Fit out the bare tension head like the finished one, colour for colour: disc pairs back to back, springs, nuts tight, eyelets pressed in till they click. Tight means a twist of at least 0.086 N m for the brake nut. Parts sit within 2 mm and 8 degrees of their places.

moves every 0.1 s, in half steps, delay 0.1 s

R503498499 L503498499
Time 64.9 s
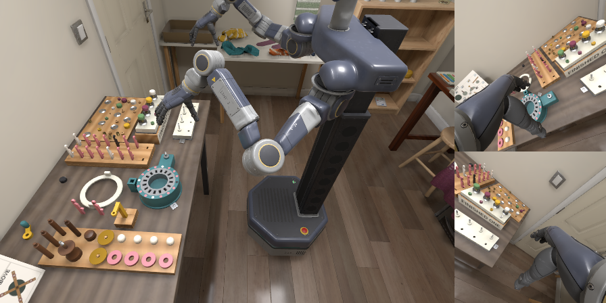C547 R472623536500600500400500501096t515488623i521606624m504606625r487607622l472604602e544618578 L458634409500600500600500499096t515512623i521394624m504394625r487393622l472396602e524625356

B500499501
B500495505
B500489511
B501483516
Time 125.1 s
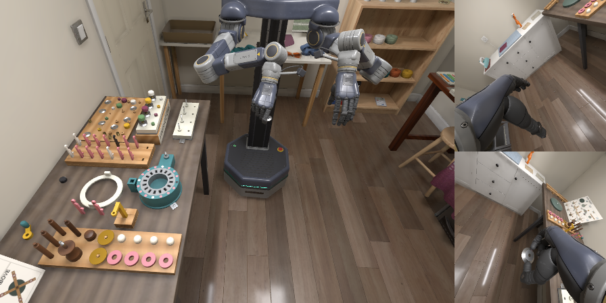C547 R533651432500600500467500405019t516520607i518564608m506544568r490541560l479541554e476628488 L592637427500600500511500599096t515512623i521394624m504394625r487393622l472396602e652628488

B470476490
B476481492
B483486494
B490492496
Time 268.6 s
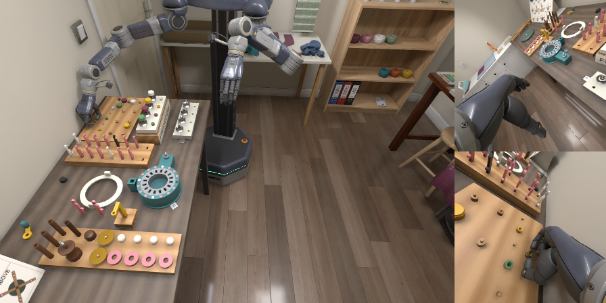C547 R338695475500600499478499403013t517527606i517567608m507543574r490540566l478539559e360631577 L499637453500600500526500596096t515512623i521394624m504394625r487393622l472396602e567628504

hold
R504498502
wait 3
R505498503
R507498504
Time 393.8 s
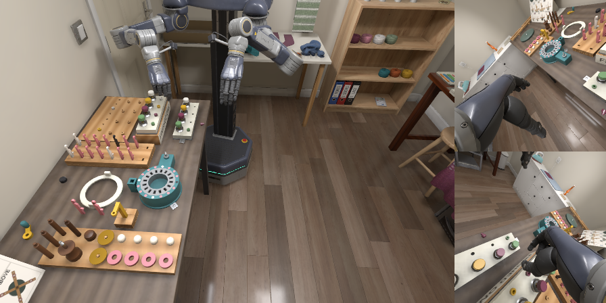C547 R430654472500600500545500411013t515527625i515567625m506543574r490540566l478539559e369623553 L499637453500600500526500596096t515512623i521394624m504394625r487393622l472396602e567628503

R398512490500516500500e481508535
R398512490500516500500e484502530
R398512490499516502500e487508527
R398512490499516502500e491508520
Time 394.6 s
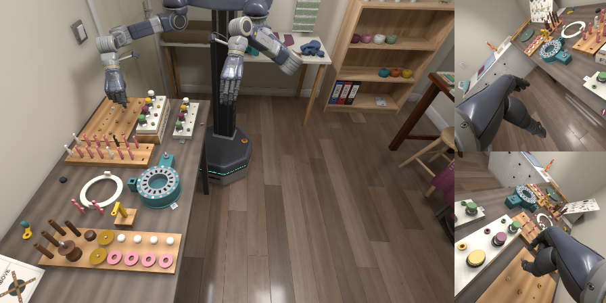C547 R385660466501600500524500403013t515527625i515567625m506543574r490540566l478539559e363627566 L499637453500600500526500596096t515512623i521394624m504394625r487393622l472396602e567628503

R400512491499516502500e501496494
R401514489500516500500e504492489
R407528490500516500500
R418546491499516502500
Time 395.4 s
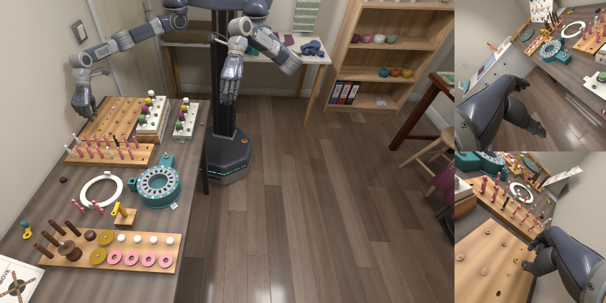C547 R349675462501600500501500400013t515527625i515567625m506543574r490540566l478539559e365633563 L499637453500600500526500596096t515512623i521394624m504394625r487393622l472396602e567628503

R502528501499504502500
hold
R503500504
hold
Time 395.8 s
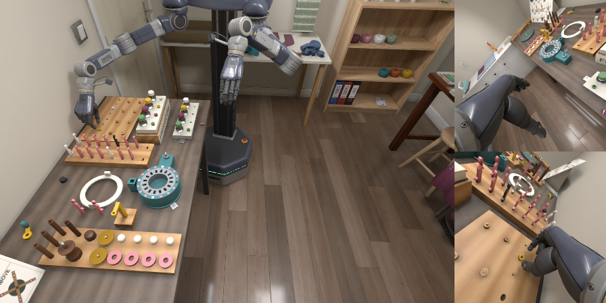C547 R348685462500600500497500400013t515527625i515567625m506543574r490540566l478539559e366636563 L499637453500600500526500596096t515512623i521394624m504394625r487393622l472396602e567628503

hold
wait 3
R504496502
hold
hold
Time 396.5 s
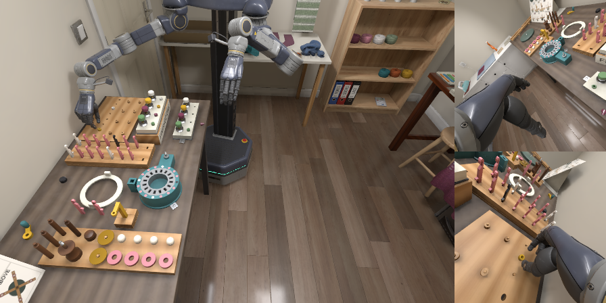C547 R348685462500600500497500400013t515527625i515567625m506543574r490540566l478539559e366636564 L499637453500600500526500596096t515512623i521394624m504394625r487393622l472396602e567628503

hold
R504516502
R504532502
R502532501
R502522501
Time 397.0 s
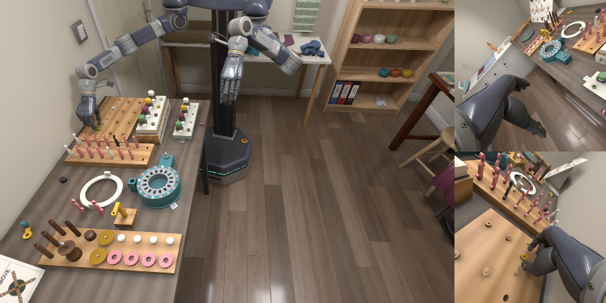C547 R348689462500600500497500400013t515527625i515567625m506543574r490540566l478539559e367637564 L499637453500600500526500596096t515512623i521394624m504394625r487393622l472396602e567628503

R503510504
R503502504500500500500
hold
R502500501
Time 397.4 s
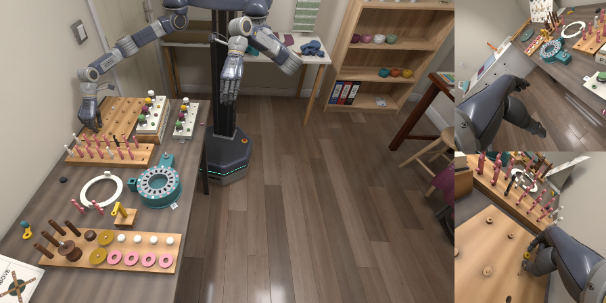C547 R348692462500600500497500400013t515527625i515567625m506543574r490540566l478539559e367639563 L499637453500600500526500596096t515512623i521394624m504394625r487393622l472396602e567628503

Rt500504500i500497500
Rt500505500i500496500
Ri500496500
Rt500507499i500496500
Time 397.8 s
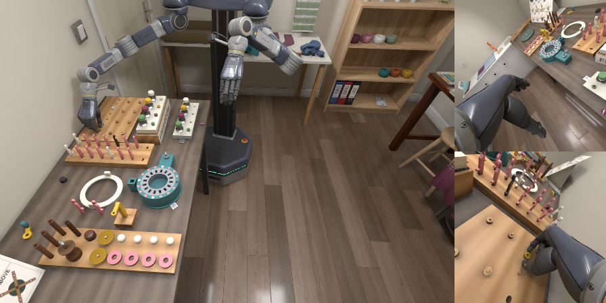C547 R348692462500600500497500400010t515529625i515564625m506543574r490540566l478539559e367639563 L499637453500600500526500596096t515512623i521394624m504394625r487393622l472396602e567628503

Rt500507499i500496500
Ri500495500
Rt500506500i500495500
Rt501503499i501497499
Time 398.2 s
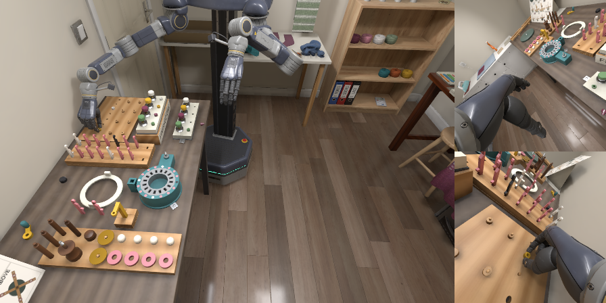C547 R348692462500600500497500400004t515533625i515560626m506543574r490540566l478539559e367639563 L499637453500600500526500596096t515512623i521394624m504394625r487393622l472396602e567628503

Rt501508497i501493497m500500498r500500498l501500498
Rt501512496i502489496m500500497r500500497
Rm500500497r500500497l501500497
R502496501t501513496m500500497r500500497
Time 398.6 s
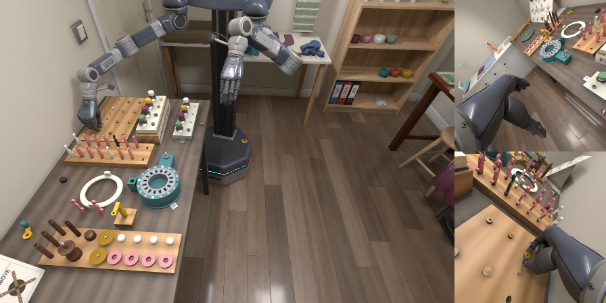C547 R348692462500600500497500400003t515533624i516559625m506543572r490540564l479539557e367639563 L499637453500600500526500596096t515512623i521394624m504394625r487393622l472396602e567628503

R502492501m500500497r500500497l501500498
R502488501m500500497r500500497l500500498
R501480503
R501468503t501511497i502489496m500500497r500500497l500500498
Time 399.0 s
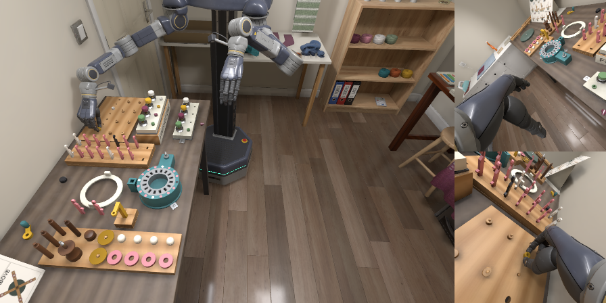C547 R348691462500600500497500400002t515534624i516559625m506543569r490540560l479539555e367638563 L499637453500600500526500596096t515512623i521394624m504394625r487393622l472396602e567628503

R501452503
R501428503m500500497r500501498l500501498e489462499
R503408504500498500500e488450498
R513398505500492500500m500500497r499501499l500501499e490450492
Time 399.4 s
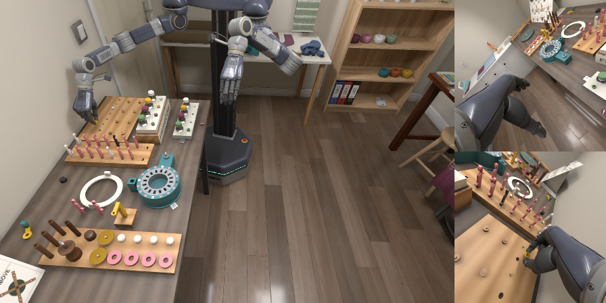C547 R348678462500600500497500400003t515534624i516559625m506544566r491541558l479540552e365634564 L499637453500600500526500596096t515512623i521394624m504394625r487393622l472396602e567628503

R527400508500486500500e493456496
R553418516500484500500m500501498r500501499l500501499
R579444523501486498500
R595470527500486500500
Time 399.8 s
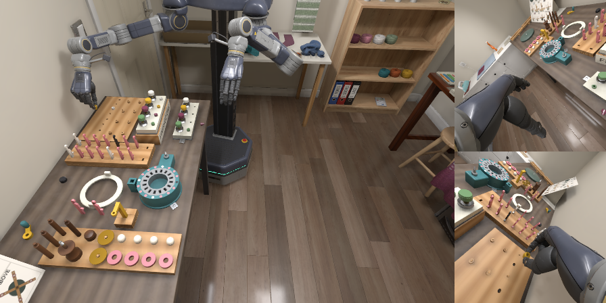C547 R357659464500600500507500400003t515534624i516559625m507544563r490541557l478541551e363624565 L499637453500600500526500596096t515512623i521394624m504394625r487393622l472396602e567628503

R603488529500484500500r499501499e493504517
R604496530501484498500e495502513
R604496530501484498500
R604496530500484500500
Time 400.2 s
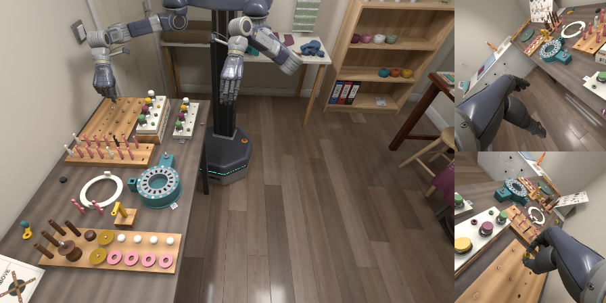C547 R379656470500600500519500402003t515534624i516559625m507545563r490542556l478541551e361625570 L499637453500600500526500596096t515512623i521394624m504394625r487393622l472396602e567628503

R604496530500484500500
R605496528501484498500e504498489
R605496528501484498500e506492481
R604496530500484500500e508494477
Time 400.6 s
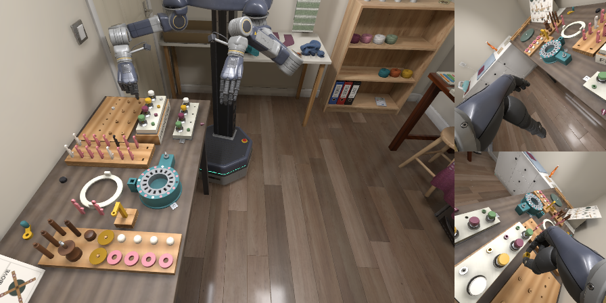C547 R402656477500600500530500405003t515534624i516559625m507545563r489542556l478541551e361626570 L499637453500600500526500596096t515512623i521394624m504394625r487393622l472396602e567628503

R603496529500486500500e510496474
R603496529501486498500e513494468
R604496530501484498500
R604496530500484500500
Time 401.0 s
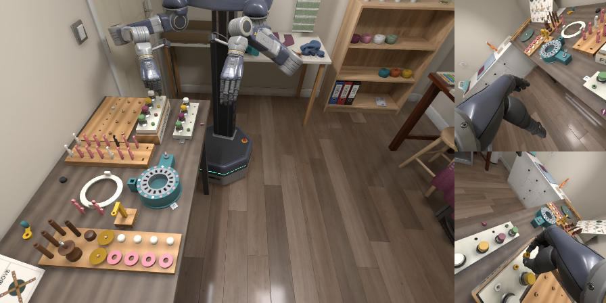C547 R425655483500600500541500409003t515534624i516559625m507545563r489542556l478541551e363624564 L499637453500600500526500596096t515512623i521394624m504394625r487393622l472396602e567628503

R603498529500484500500
R600510530501484498500e530500453
R594528529501484498500e530504457
R571558521500484500500
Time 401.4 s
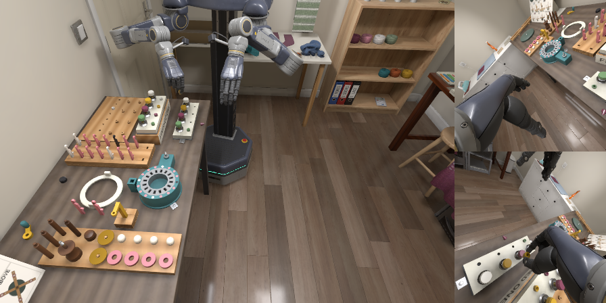C547 R447656489500600500552500415003t515534624i516559625m507545563r489542556l478541551e369623554 L499637453500600500526500596096t515512623i521394624m504394625r487393622l472396602e567628503

R543584512498486499500
R520596509498486499500
R504596505500486500500e503550515
R498578504500488500500t502512497i501490497r500501500e500536516
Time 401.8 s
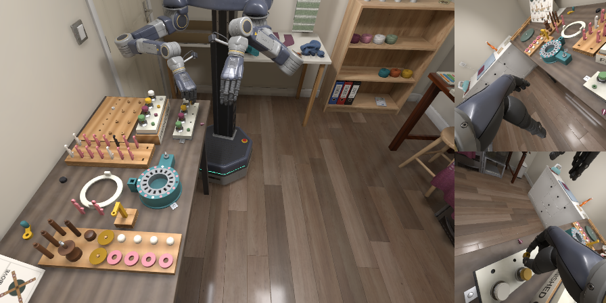C547 R456675491500600500561500421003t515534624i516559625m507545563r489542556l478541551e373633551 L499637453500600500526500596096t515512623i521394624m504394625r487393622l472396602e567628503

R499556502498492499500e502528513
R501530503
R499510502
hold
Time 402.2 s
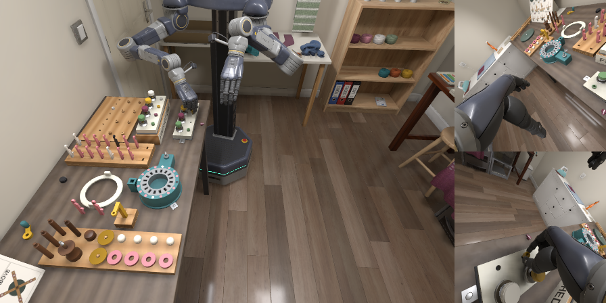C547 R456686491500600500565500424003t517535625i516560626m507545563r490543556l478541551e373639554 L499637453500600500526500596096t515512623i521394624m504394625r487393622l472396602e567628503

hold
Rt500510496i502488496
hold
hold
R498500504
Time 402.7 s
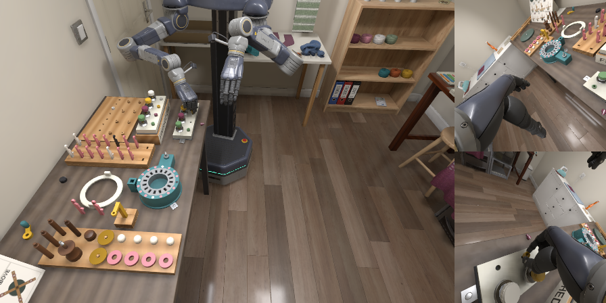C547 R456686491500600500565500424003t517535624i516560625m507545563r490543556l478541551e373639554 L499637453500600500526500596096t515512623i521394624m504394625r487393622l472396602e567628503

hold
R499498502
hold
hold
R501504498512500511500t499510497
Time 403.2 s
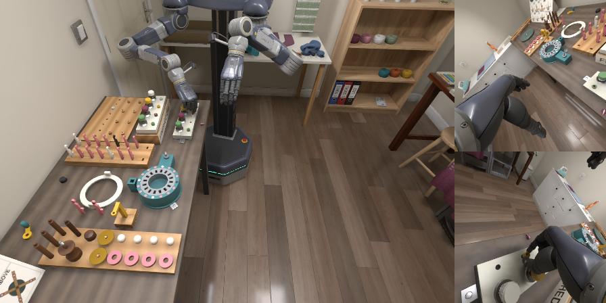C547 R455686491500600500565500424003t517535624i516560625m507545563r490543556l478541551e373639555 L499637453500600500526500596096t515512623i521394624m504394625r487393622l472396602e567628503

R502508496522500519500
R506506497517500514500
R504502500510500508500
R502502501
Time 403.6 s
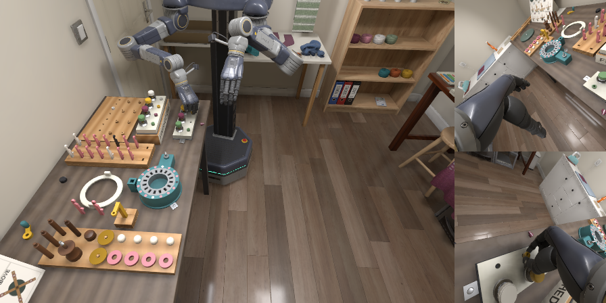C547 R456687491491599511564514425003t516534624i516560625m507545563r490543556l478541551e377635547 L499637453500600500526500596096t515512623i521394624m504394625r487393622l472396602e567628503

R500502500
R500500500496500498500
R499500502492500493500
R497500505488500489500
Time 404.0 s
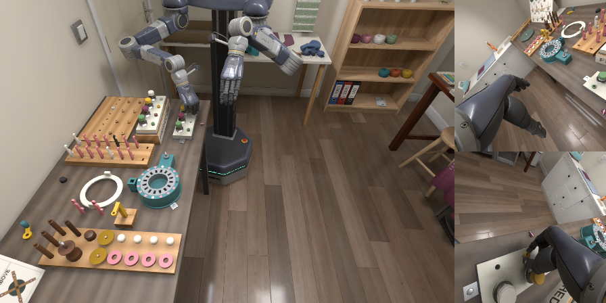C547 R456687490490599512564515425003t516534624i516560625m507545563r490543556l478541551e378635546 L499637453500600500526500596096t515512623i521394624m504394625r487393622l472396602e567628503

R495500509486500488500
R495502509487500491500
R496502507490500492500
hold
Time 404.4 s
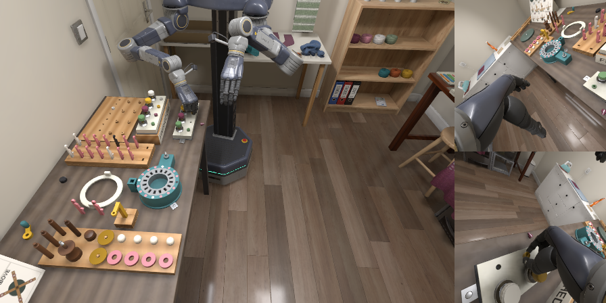C547 R455688491498600502565503424003t516534624i516559625m507545563r490543556l478541551e374639553 L499637453500600500526500596096t515512623i521394624m504394625r487393622l472396602e567628503

R499500502498500499500
hold
hold
R501502503
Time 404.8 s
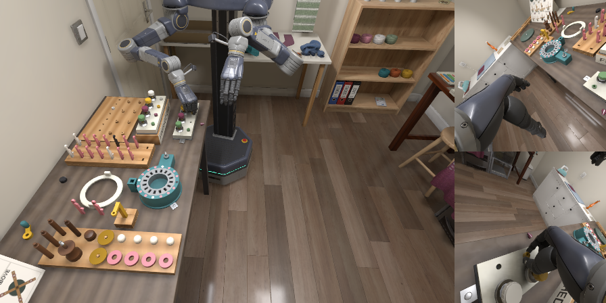C547 R455688491500600500565500424003t516534624i516559625m507545563r490543556l478541551e373641555 L499637453500600500526500596096t515512623i521394624m504394625r487393622l472396602e567628503

R501504503
R499504502
hold
hold
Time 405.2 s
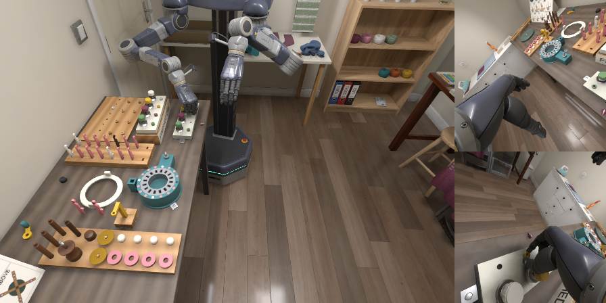C547 R455689491500600500565500424003t516534624i516559625m507545563r490543556l478541551e373641555 L499637453500600500526500596096t515512623i521394624m504394625r487393622l472396602e567628503

Rt499508498i501491497
Rt500503499i501497499
Rt500499500i500501500
Rt500498500i500502500
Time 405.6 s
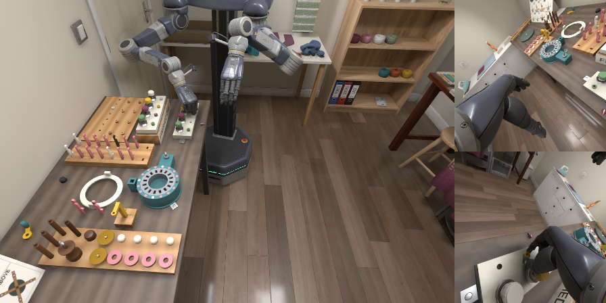C547 R455689491500600500565500424003t516534624i516560625m507545563r490543556l478541551e373641555 L499637453500600500526500596096t515512623i521394624m504394625r487393622l472396602e567628503

Rt500497500i500503500
Rt500496500i500504500
R501498503t499496500i499505500m500499505r500498503l500500503
Ri499505500m500499506r500499503l500499503
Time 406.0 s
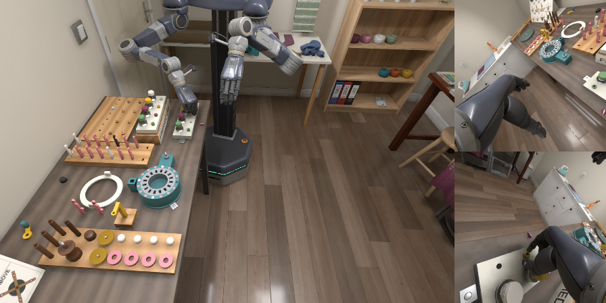C547 R455689491500600500565500424008t516530624i516563625m507545563r490543556l478541551e373641555 L499637453500600500526500596096t515512623i521394624m504394625r487393622l472396602e567628503

Rt499498500m500500506r500498506l501498506
Ri500501500m500500504r500500504
Rt500499500i500499500m500501504r500500504l500500503
Rm500500502r500500502l500500502
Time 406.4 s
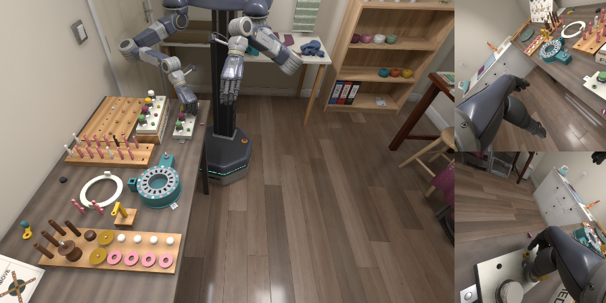C547 R455689491500600500565500424013t515527624i515568625m507544569r490541562l479539557e373641555 L499637453500600500526500596096t515512623i521394624m504394625r487393622l472396602e567628503

R501496503m500500502r500500502
R501484503m500500502
R499470502r500500501l501500501e494480494
R499444502m499500502r500499501e495466488
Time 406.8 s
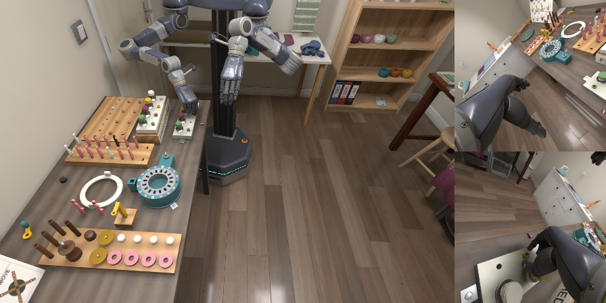C547 R455687491500600500565500424013t515527624i515567625m507544572r490541565l478539559e373640555 L499637453500600500526500596096t515512623i521394624m504394625r487393622l472396602e567628503

R499420502e494456485
R496404503500506500500m500500501r500499501e492448486
R486398504500512500500e491446491
R457410508500516500500e481456514
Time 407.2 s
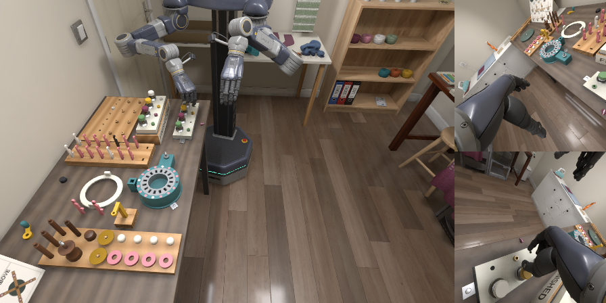C547 R455672491500600500564500423013t515527624i515567625m506544574r490540566l479539559e372631552 L499637453500600500526500596096t515512623i521394624m504394625r487393622l472396602e567628503

R427432512500518500500e464472544
R405464514500518500500e461492563
R393490516500516500500e463506576
R389500514500516500500e467514580
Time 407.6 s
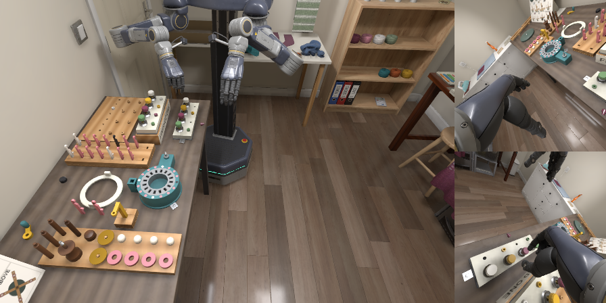C547 R440657493500600500553500415013t515527624i515567625m506544574r490540566l479539559e365624561 L499637453500600500526500596096t515512623i521394624m504394625r487393622l472396602e567628503

R391502515502518501500e473512579
R391502515502518501500e479510575
R391502515500518500500e485512574
R391502515500518500500e490512568
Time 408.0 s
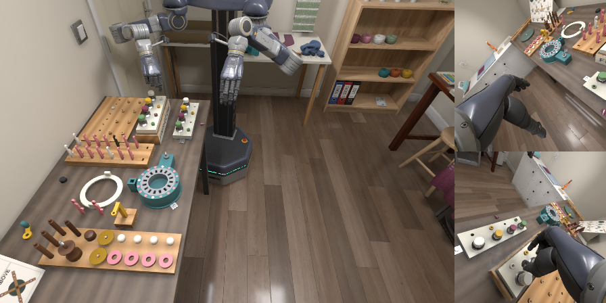C547 R416657496500600500541500409013t515527624i515567625m506544574r490540566l479539559e358627579 L499637453500600500526500596096t515512623i521394624m504394625r487393622l472396602e567628503

R391500515500516500500e495508559
R392502514500516500500e498506549
R394502515500518500500e500506546
R393500516501518503500e501504535
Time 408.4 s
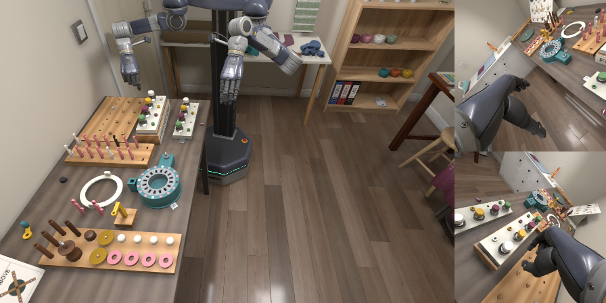C547 R392658499501600500529500404013t515527624i515567625m506544574r490540566l479539559e357630593 L499637453500600500526500596096t515512623i521394624m504394625r487393622l472396602e567628503

R391502515501518503500e501504530
R393506516500518500500e502504526
R396510516500518500500e502502522
R408534513499518502500
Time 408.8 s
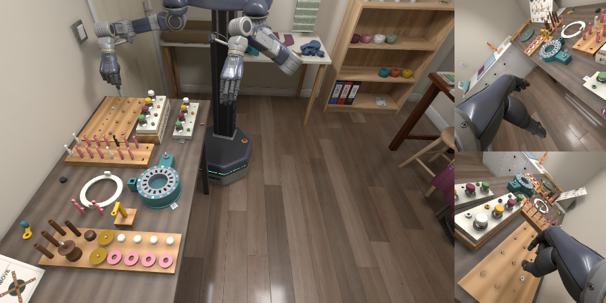C547 R367659502500600500516500401013t515527624i515567625m506544574r490540566l479539559e357631601 L499637453500600500526500596096t515512623i521394624m504394625r487393622l472396602e567628503

R426562510499518502500
R455586507500516500500
R482594504500516500500e516544509
R499580502501512503500e514536508
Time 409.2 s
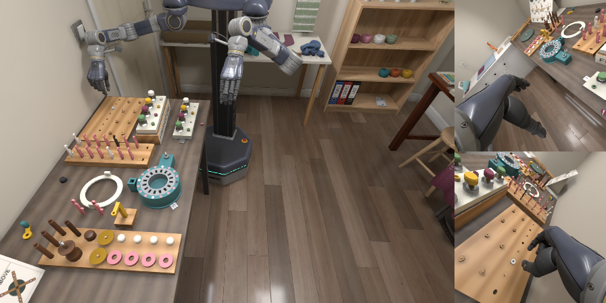C547 R351671504501600500503500400013t515527624i515567625m506544574r490540566l479539559e359638605 L499637453500600500526500596096t515512623i521394624m504394625r487393622l472396602e567628503

R504558502501508503500e510526503
R504530502
R502510501499502502500
hold
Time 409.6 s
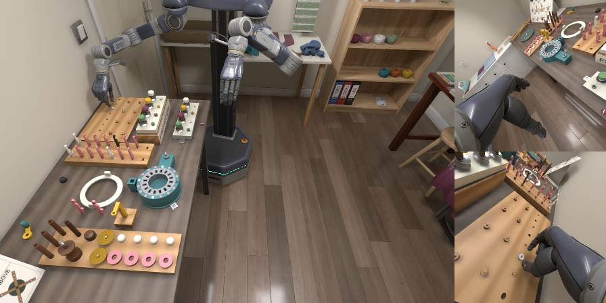C547 R350685504500600501496501400013t515527624i515567625m506544574r490540566l479539559e362643606 L499637453500600500526500596096t515512623i521394624m504394625r487393622l472396602e567628503

hold
hold
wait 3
R504498500
hold
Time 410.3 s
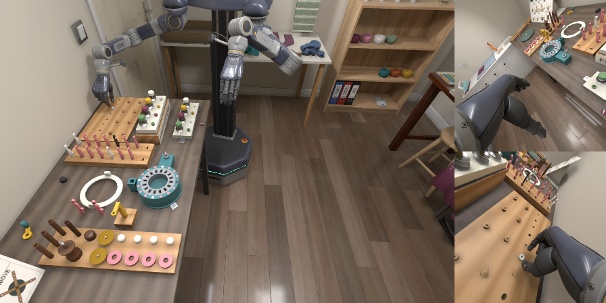C547 R350685504500600500495500400013t515527624i515567625m506544574r490540566l479539559e362644606 L499637453500600500526500596096t515512623i521394624m504394625r487393622l472396602e567628503

R502498501
hold
R501500503
R502516501
R502532501
R504532502
